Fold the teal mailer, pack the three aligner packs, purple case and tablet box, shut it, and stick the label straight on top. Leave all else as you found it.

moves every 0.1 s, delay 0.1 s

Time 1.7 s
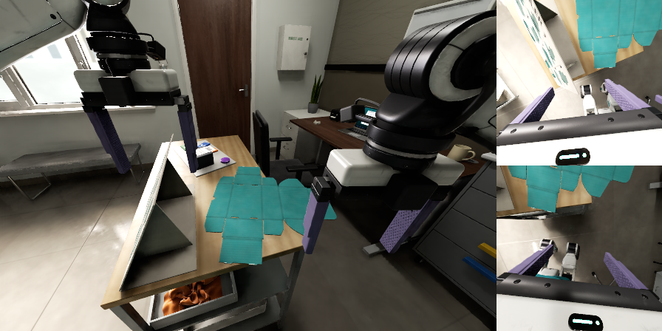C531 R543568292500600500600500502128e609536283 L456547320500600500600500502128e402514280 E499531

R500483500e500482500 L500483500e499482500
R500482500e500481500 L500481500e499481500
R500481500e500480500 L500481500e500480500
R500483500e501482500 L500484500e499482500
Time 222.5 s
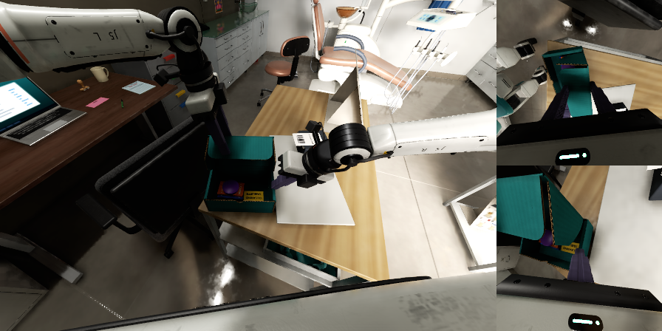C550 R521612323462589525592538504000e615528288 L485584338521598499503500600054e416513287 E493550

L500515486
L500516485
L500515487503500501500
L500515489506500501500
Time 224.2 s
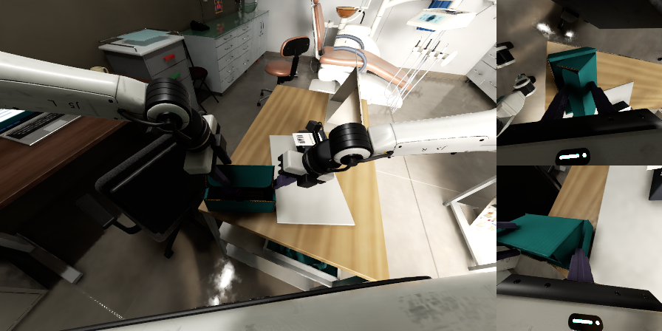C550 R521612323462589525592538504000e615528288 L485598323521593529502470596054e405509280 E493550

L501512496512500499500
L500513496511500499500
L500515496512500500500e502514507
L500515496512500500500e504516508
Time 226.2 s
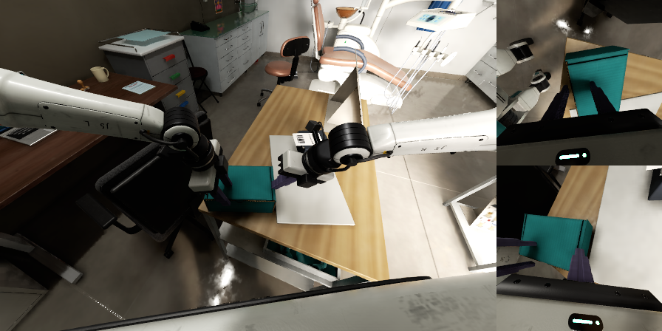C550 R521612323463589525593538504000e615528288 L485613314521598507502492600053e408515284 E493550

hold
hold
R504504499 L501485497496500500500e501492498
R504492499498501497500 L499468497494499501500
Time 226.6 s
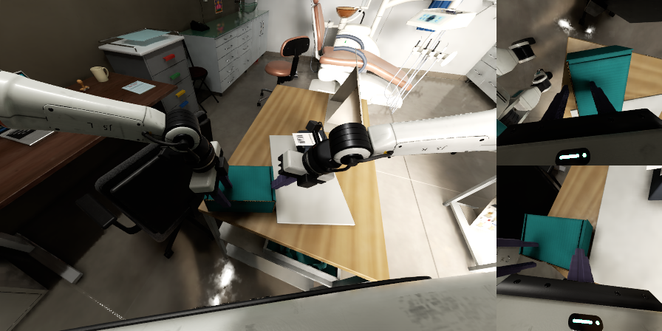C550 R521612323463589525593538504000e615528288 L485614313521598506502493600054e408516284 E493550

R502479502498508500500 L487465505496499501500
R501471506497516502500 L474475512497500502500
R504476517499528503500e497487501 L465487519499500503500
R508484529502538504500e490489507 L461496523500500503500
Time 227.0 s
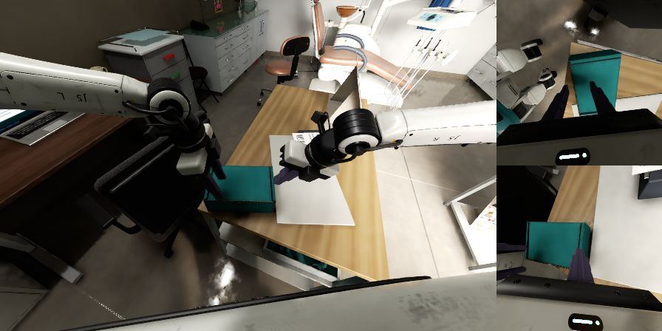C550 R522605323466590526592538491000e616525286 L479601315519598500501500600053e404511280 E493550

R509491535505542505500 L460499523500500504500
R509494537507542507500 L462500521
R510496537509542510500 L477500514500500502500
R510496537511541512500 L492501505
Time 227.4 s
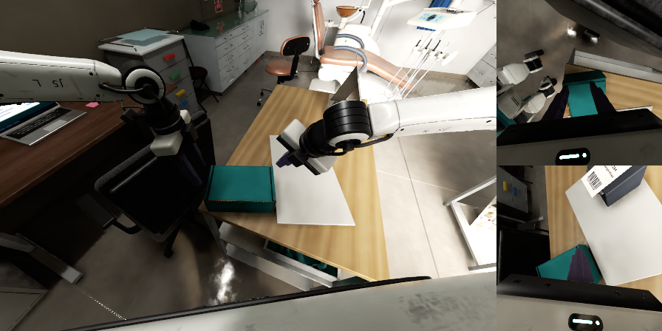C550 R526600335479587545573544449000e610523291 L465599323515599500501500600053e398513276 E493550

R511496536513540514500
R510495536515539516500e479514516
R510494535517537517500 L500500500
R510494535519535518500
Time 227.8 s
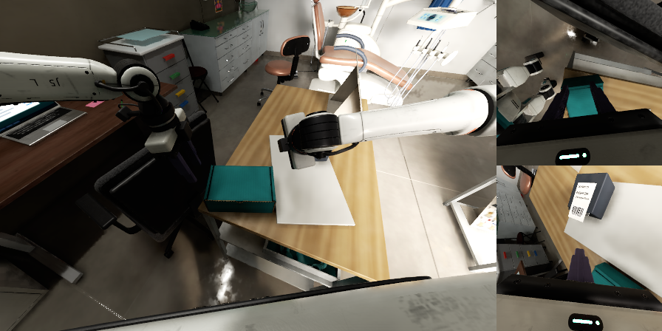C550 R531597353501573568515567428000e602529298 L460600325514599500501500600053e397513276 E493550

R510494535521533520500
R510494534523531522500
R511496533525528523500e479517509
R512500531525525523500e475503510
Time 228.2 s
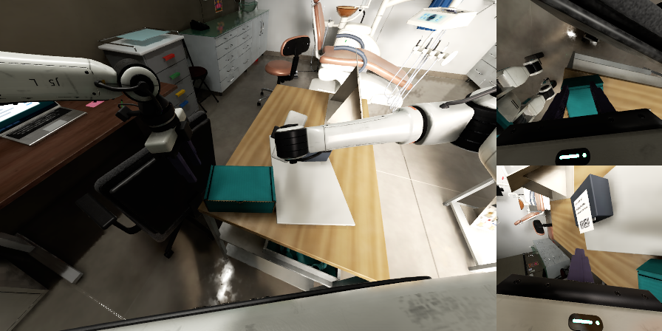C550 R535594368520553582461582457000e593539303 L460600325514599500501500600053e397513276 E493550

R512508525519518520500e478499508
R512515517513512515500e488501504
R512521511506506508500e494500502
R511521507502501503500e497501501
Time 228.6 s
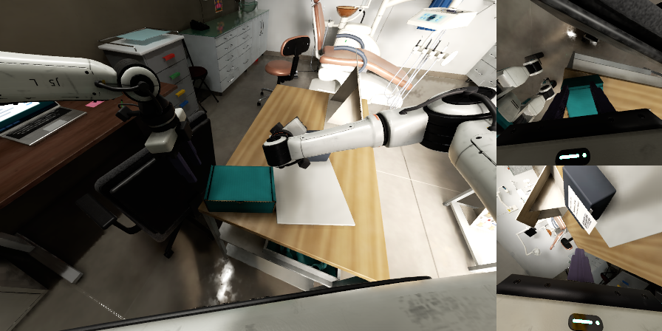C550 R539596379532537587433574493000e584540306 L461600325514599500501500600053e397513276 E493550

R506513504e500502500
Re502503499
hold
hold
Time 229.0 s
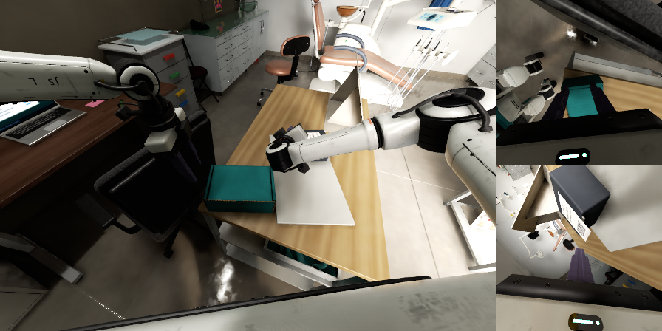C550 R543603382532535588429571498000e584541306 L461599325514599500501500600053e397513276 E493550

hold
hold
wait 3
L500499499
hold
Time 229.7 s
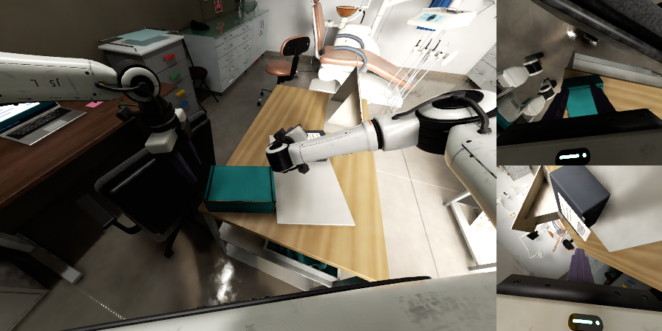C550 R543603381532535588429571498000e584541306 L460600325514599500501500600053e397513276 E493550

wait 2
R500500500500500500540
R500500500500500500540
R500500500500500500540
R500500500500500500540
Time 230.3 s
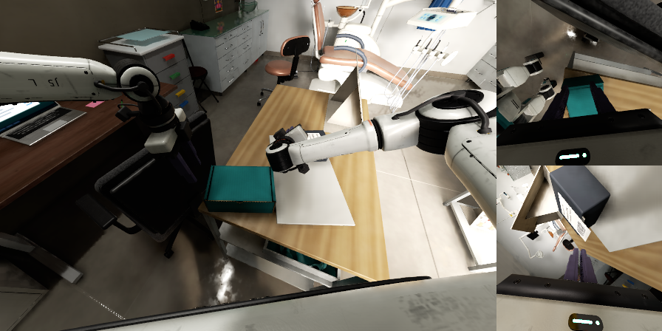C550 R543603381532535588429571498017e584541306 L460600325514599500501500600053e397513276 E493550

R500501500500500500537
hold
R500500500
hold
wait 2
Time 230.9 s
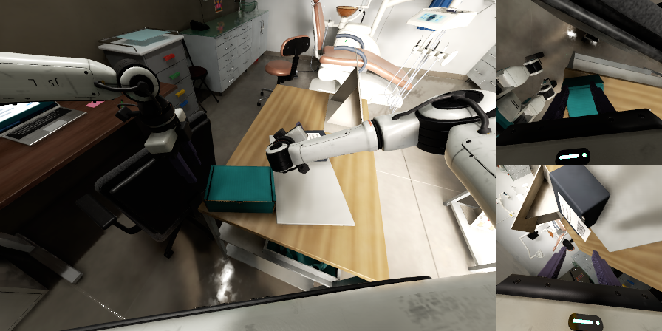C550 R543603381532535588429571498064e584541306 L460600325514599500501500600053e397513276 E493550

hold
hold
hold
hold
R500500500500500500468
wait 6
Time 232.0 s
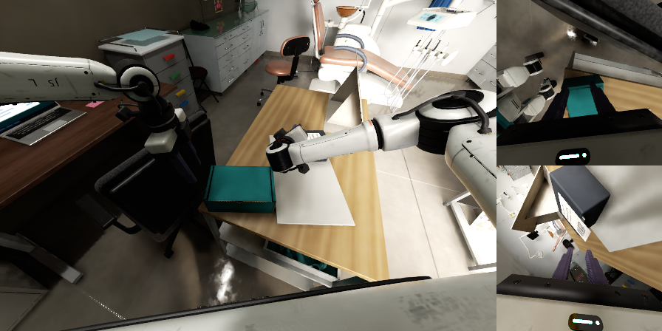C550 R543603381532535588429571498032e584541306 L460600325514599500501500600053e397513276 E493550

hold
R501503499
R504506498e500500500
R506509499e498497501
R506509500e498496501
R506508500e500499500
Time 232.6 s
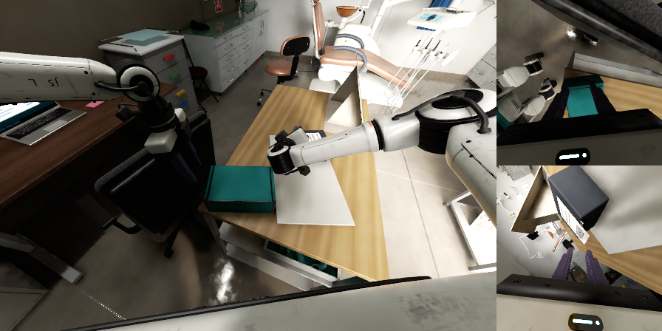C550 R544605381532535588429571498032e584540306 L460599325514599500501500600053e397513276 E493550

R507507500e500498500
R508508500e500499500
R507506500e500500500
R506505500e500499500
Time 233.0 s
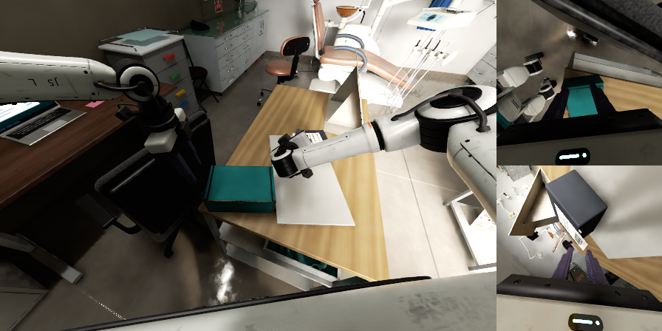C550 R547609381532535588429571498032e584540306 L460599325514599500501500600053e397513276 E493550

R504503500e500499500
R503502500e500500500
hold
hold
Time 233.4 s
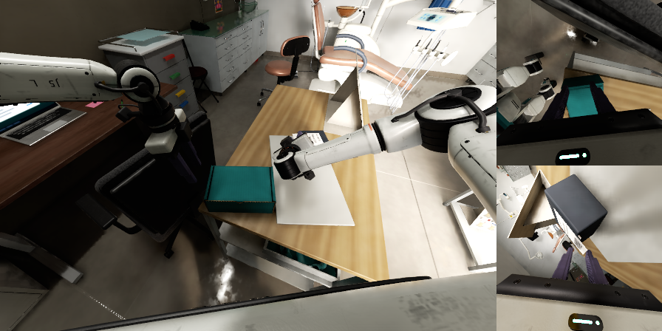C550 R549611381532535588429571498032e584540306 L460600325514599500501500600053e397513276 E493550

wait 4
R500500500500500500468 L500500500500500500460
L500500500500500500460
L500500500500500500460
hold
R500499500 L501500500500500500460
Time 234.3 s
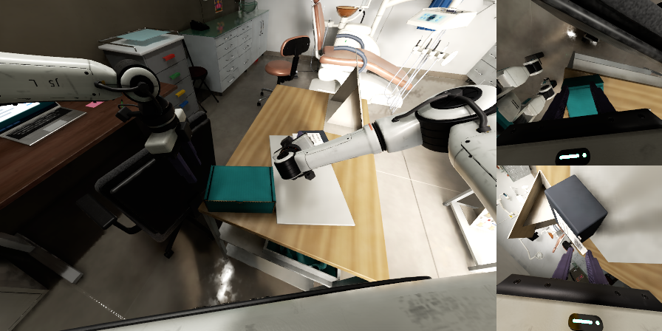C550 R550611381532535588429571498031e584540306 L460600325514599500501500600047e397513276 E493550

L501500500500500500475
hold
R500513500
hold
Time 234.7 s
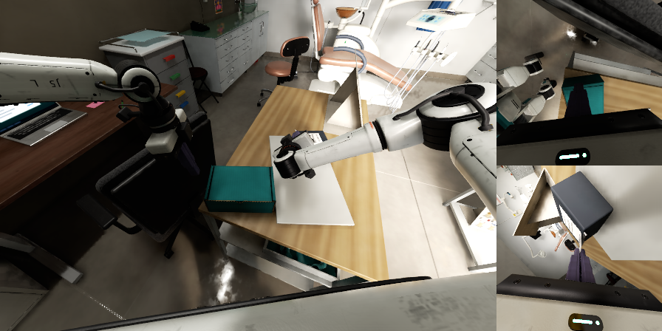C550 R550608382533532589430572500001e584539307 L461600325514599500501499600000e397513277 E493550

R500513500
hold
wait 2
R500512500
R500510500
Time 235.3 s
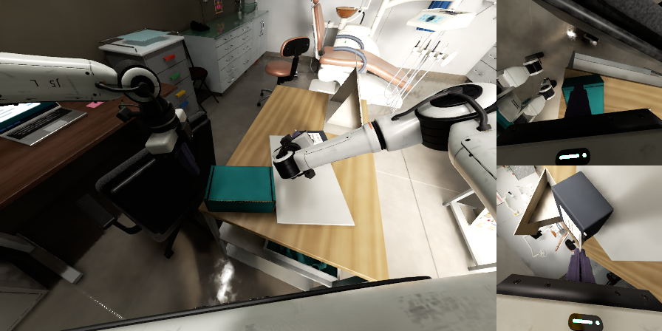C550 R550608382534532589431572500001e584539307 L461600325514599500501500600000e397513277 E493550

R497502499
R495491497
R491479496
R490469494
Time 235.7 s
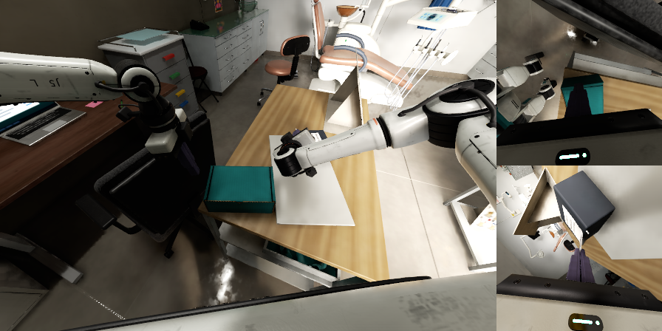C550 R548605380532534588430571498000e584537306 L461600325514599500501500600000e397513276 E493550

R490464493498499501500e505475497
R487463491496495500500e507472495
R478469482491487500500e518469489
R469479473485479499500
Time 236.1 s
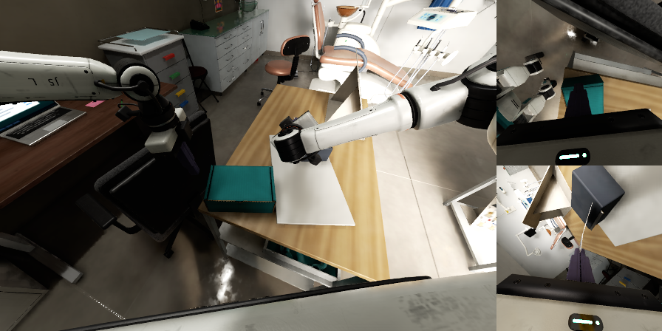C550 R544591377529537588430571493000e587527304 L461599325514599500501500600000e397513276 E493550

R465487468482474499500
R464491466481472499500
R464493463481471499500e524478479
R463493462483470500500e519480480
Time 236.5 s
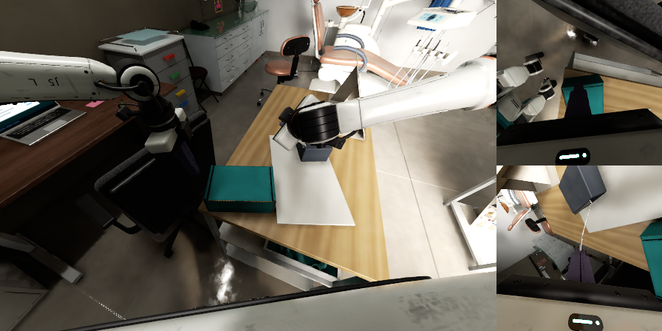C550 R528583362495561579444563447000e599515297 L461599325514599500501500600000e397513276 E493550

R461495461488469502500
R460498461495468505500 L500500500500500501500
R461502463503468509500 L505501503500500502500
R463505465509470513500 L510502507500500504500
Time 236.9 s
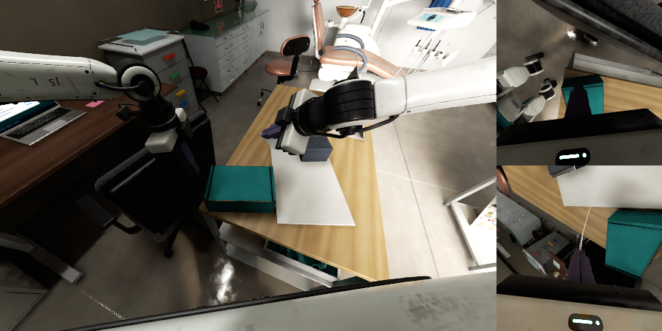C550 R511581345459569560473554420000e607511289 L461599325513599500501500600000e397513276 E493550

R465507466512472515500 L512502508500500505500
R466508466513473516500e522555490 L512502508500500505500
R469509468513475515500e517561489 L511503508500501504500e512500506
R476511473512479513500e511555489 L511503508500501504500e522497510
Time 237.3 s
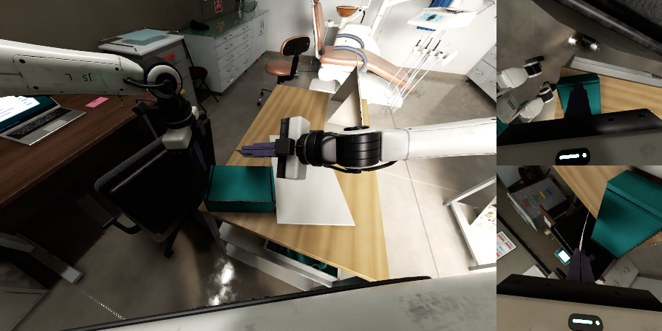C550 R497583332428550548492563423000e617528286 L465600328507600500501500600000e405512281 E493550

R487512484507487508500e505538491 L512502508500500505500
R497511495e501521495 L511501508500500505500
R500507500 L506501505
hold
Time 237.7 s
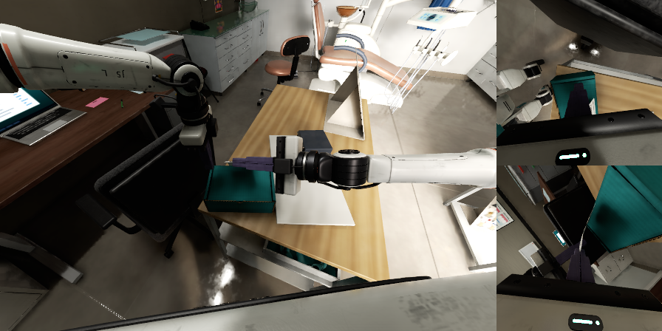C550 R491587325414535537499571429000e620545282 L470601332500600499502501600000e415511285 E493550

L500500500501500500500
hold
hold
hold
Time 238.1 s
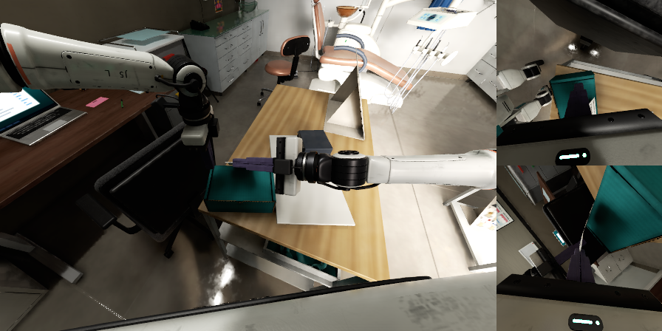C550 R491588325414535537499570429000e620546282 L471601332500600500502500600000e416511286 E493550

R502499497
R504499495
R504503497
R501506499e501511496
R500508500e500514496
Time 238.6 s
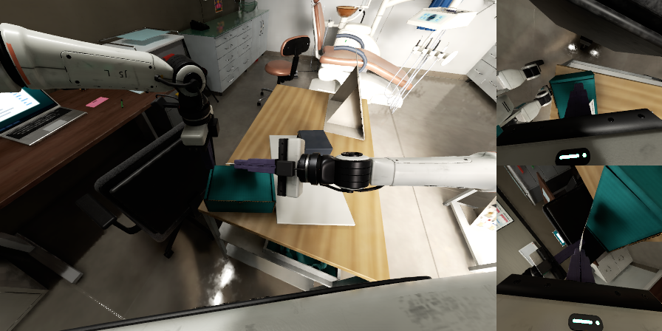C550 R492588324414535537499570429000e621546281 L471601332500600500502500600000e416511286 E493550

R500508499e500510497
R500508495e500513495
R499510491e501516493
R500511489e501516492
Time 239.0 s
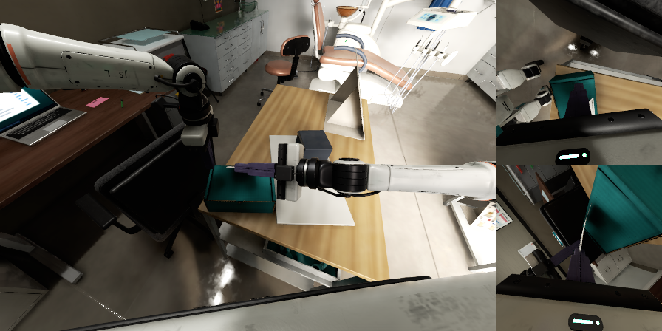C550 R492591323414535537499570429000e621551279 L471601332500600500502500600000e416511286 E493550

R500511489e501517491 L503501501
R500513491e501518490 L515505504
R500514493e500518490 L529509508
R500514494e499517490 L535511510
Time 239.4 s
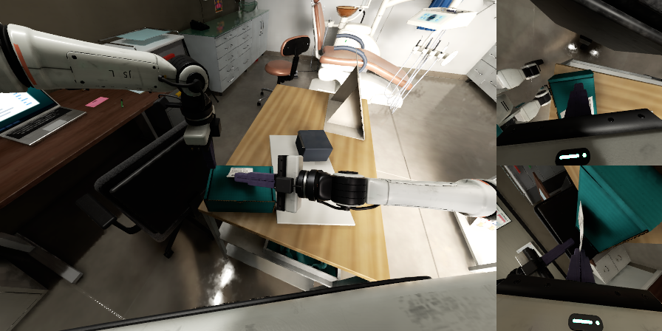C550 R492597318414536537499570429000e622559275 L473602333500600500502500600000e418512287 E493550

R500514495e499517490 L536512509500501500500
R500515496 L535513505
R500515497 L533514502
R500509498 L521513501
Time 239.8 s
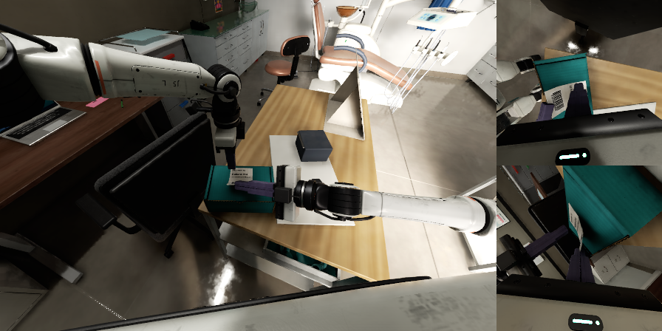C550 R492602316414535537499570429000e621566271 L487607336500600499503501600000e433518292 E493550

L507513500
L499511500
L499509500
L500505500
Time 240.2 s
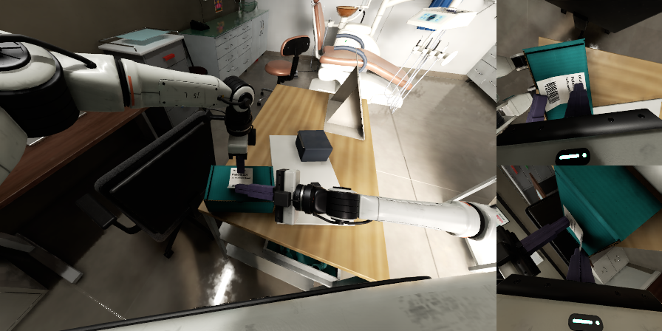C550 R492605315414535537499570429000e621568270 L494612336500600500503500600000e438521293 E493550

hold
L499499500
L499495497
L499494482
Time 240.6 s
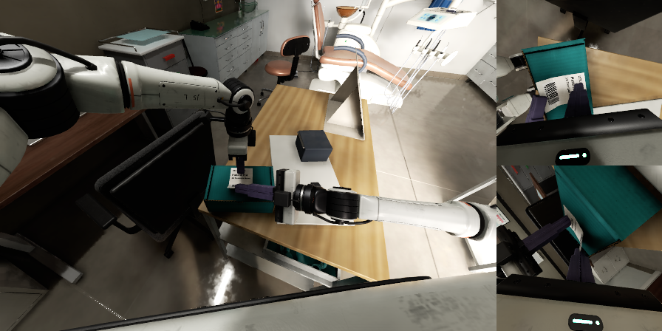C550 R492605315414535537499570429000e621568270 L494613336500600500503500600000e437521293 E493550

L499497469
L499505477
L500510492
L500508499
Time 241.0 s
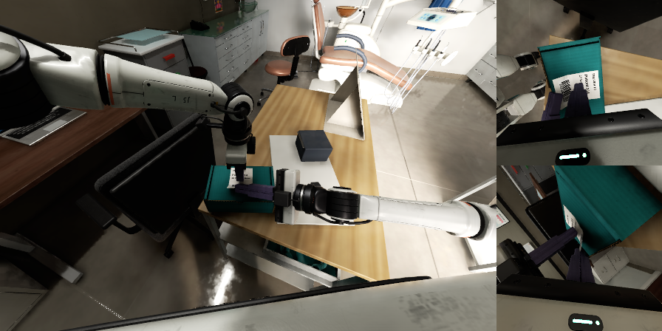C550 R492605315414535537499570429000e621568270 L494612328500600500503500600000e433517292 E493550

R499497500501500500500
hold
hold
hold
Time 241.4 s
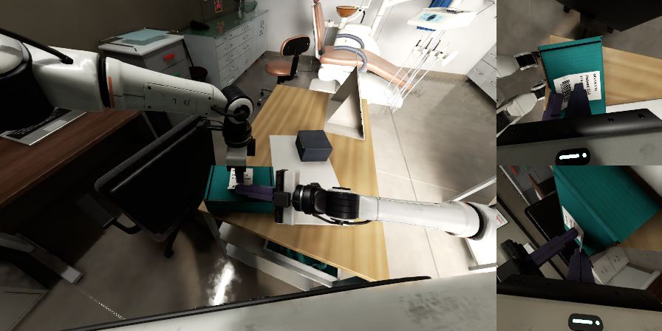C550 R492606315414536537499570429000e621568270 L494613327500600500503500600000e433518292 E493550

hold
R500500500500500500500
hold
hold
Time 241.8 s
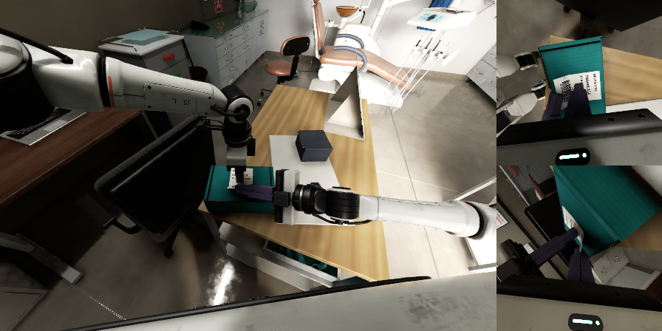C550 R492606315415537537499570428000e621567270 L494613327500600500503500600000e433518292 E493550

hold
R500499500501500500514
R500498500501500501512
R500496501
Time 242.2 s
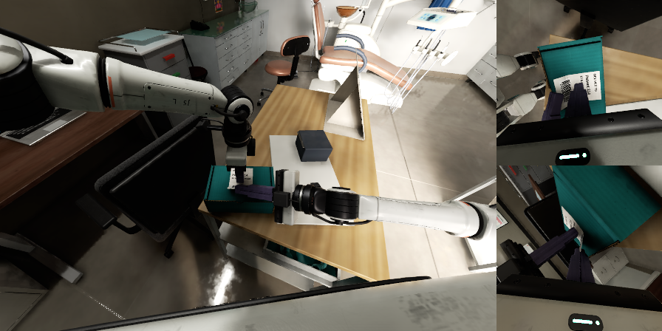C550 R492606315415537537499570429000e621568270 L494613327500600500503500600000e433518292 E493550

hold
hold
L500505501
hold
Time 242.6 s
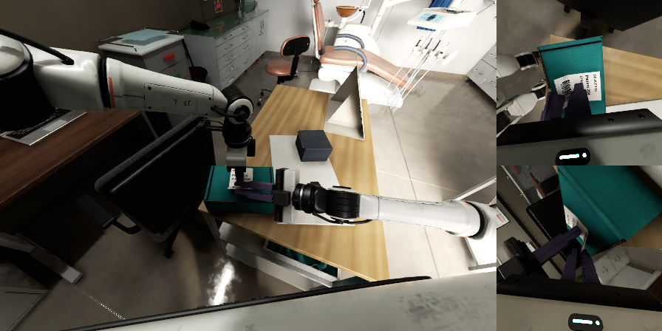C550 R492605315414535537498571429012e621568270 L494613327500600500503500600000e433518292 E493550

hold
R501501501500500500500e500504496
Re500505496
hold
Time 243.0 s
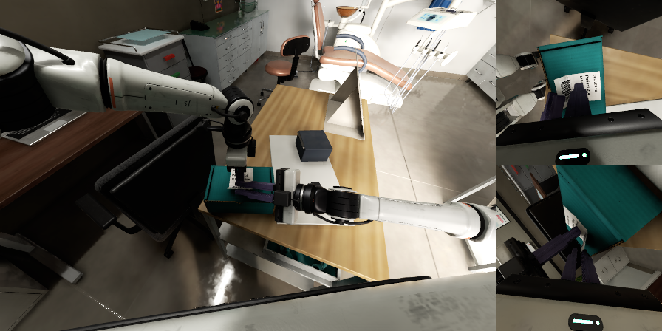C550 R492605316414535537498571429012e621568269 L494613327500600500503500600000e433518292 E493550

R500497496
R500491492e502504492
R505487490e506501487
R513485490e512492485
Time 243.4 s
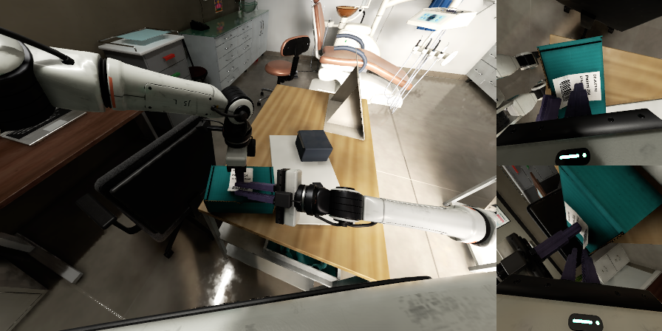C550 R492603314414535537498571429012e622569268 L494613327500600500503500600000e433518292 E493550

R524485493e519479482
R532485497e524467479
R533486500 L500502501
R528488500 L500499501
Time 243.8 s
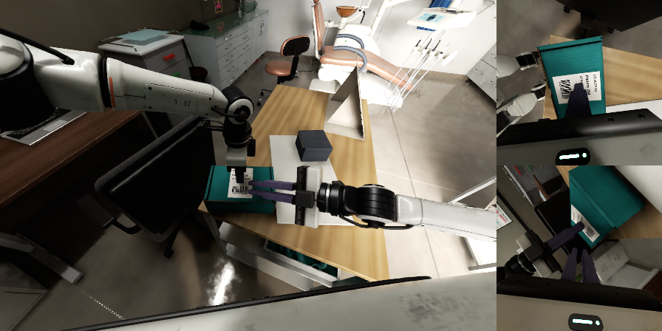C550 R504595311414536537499571429012e629561260 L494613327500600500503500600000e433518292 E493550

R525490499 L500496501
R519492499 L500494489
R509496500 L499496470
R501499500 L499502470
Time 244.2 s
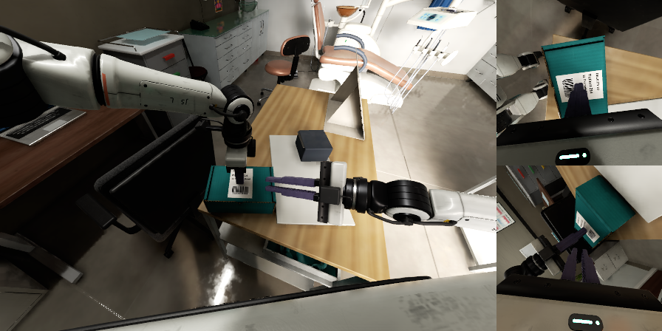C550 R513592310414535537498571429012e635545253 L494612325500600500503500600000e433517292 E493550

L499510486
L500510498
hold
hold
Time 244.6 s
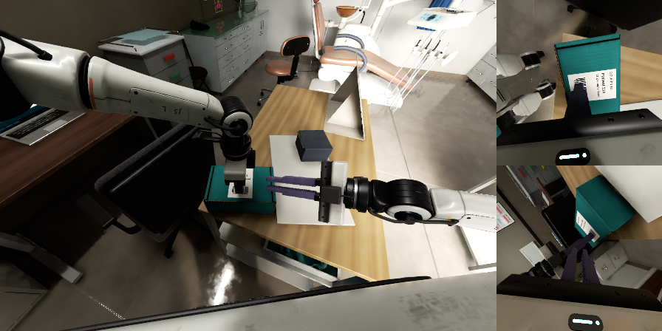C550 R513591310414535537498571429012e635545253 L493614318500600501503499600000e430515291 E493550

hold
hold
R504496500500500500540 L498488500499500500540
R508492500500500500540 L495472501499500500540
R509490500500500500540 L490465502500500500540
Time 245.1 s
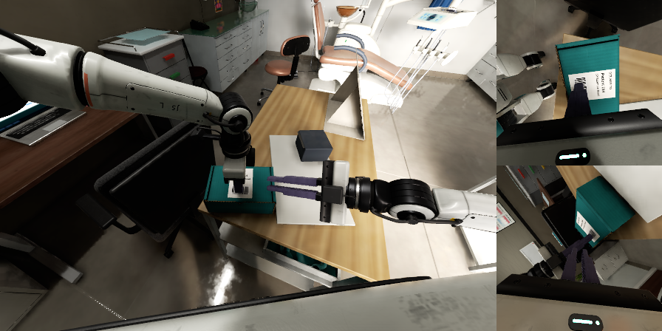C550 R514590310414535537498571429012e636544252 L493610317500600500503500600000e430514290 E493550

R509489500500499500540 L477473502500500500540
R510489501500499500523e503490488 L464481505500500500540
R512489501 L455485507500500500540e464493484
R512487499 L449486506499500500521e461495481
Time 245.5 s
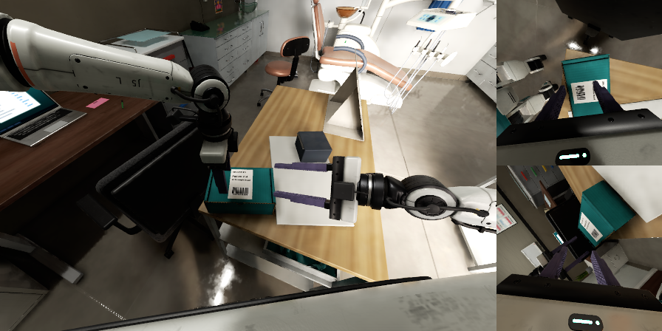C550 R519586310415536538498570429060e637538249 L481600319500600500503500600080e420508286 E493550

R513483499 L447483507
R512485499 L446486507
R509489500 L460490506
L482496502
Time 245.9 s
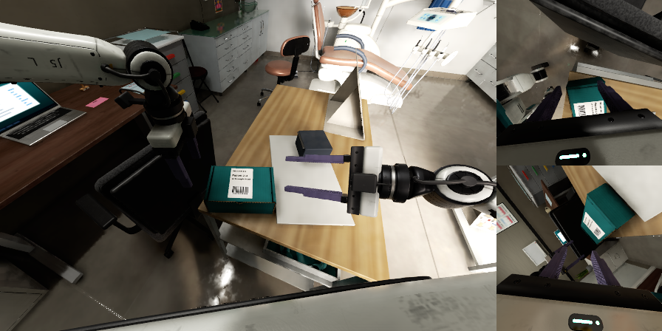C550 R524580310414536537499571429060e639535241 L458593322501600500503500600091e403506277 E493550

L497499500
hold
hold
hold
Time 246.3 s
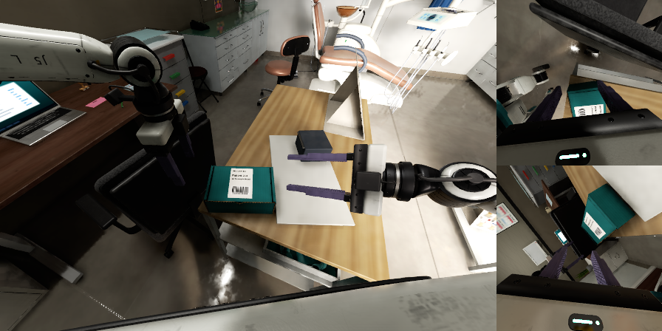C550 R525579310414536537499571429060e639534239 L456592322500600500503500600091e400506275 E493550

hold
hold
hold
hold
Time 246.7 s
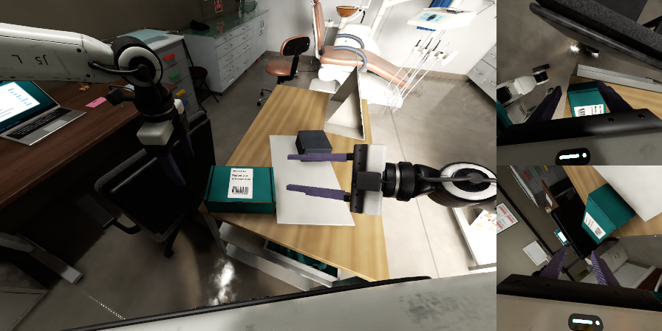C550 R525579310414535537498571429060e639534239 L456592322500600500503500600091e400506276 E493550

hold
hold
